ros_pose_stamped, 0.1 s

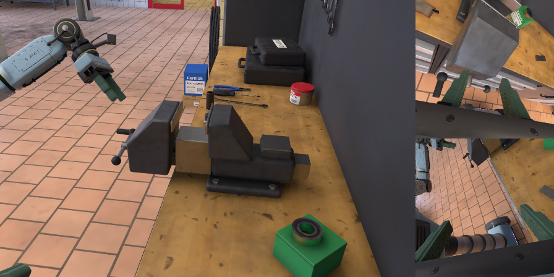R 374 -72 1277, -15 75 -64, 91 -14 -38, 110. L 226 597 1085, 67 -31 -67, -1 -91 40, 50. Camera 572 -204 1449, -10 86 -51, 99 13 2
right_pose: {position: {x: 0.3743, y: -0.0723, z: 1.2765}, orientation: {x: -0.736, y: -0.530, z: -0.175, w: 0.384}}
right_gripper: {position: 0.1100}
left_pose: {position: {x: 0.2260, y: 0.5972, z: 1.0852}, orientation: {x: 0.912, y: 0.068, z: 0.353, w: 0.195}}
left_gripper: {position: 0.0497}

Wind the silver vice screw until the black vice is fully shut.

right_pose: {position: {x: 0.3744, y: -0.0724, z: 1.2765}, orientation: {x: -0.736, y: -0.530, z: -0.175, w: 0.383}}
left_pose: {position: {x: 0.1874, y: 0.6301, z: 1.0493}, orientation: {x: 0.916, y: 0.068, z: 0.354, w: 0.178}}
